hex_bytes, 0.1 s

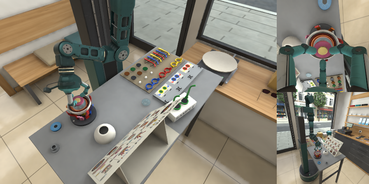R -292 619 492, 0 100 0, -7 0 100, 38, tips 0 -27 136, 24 14 136, -23 13 136. Base. Camera 759, 1 75 66, 100 -1 0

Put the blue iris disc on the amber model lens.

8008017D7800800800BEE800800800800800800800800800800800800
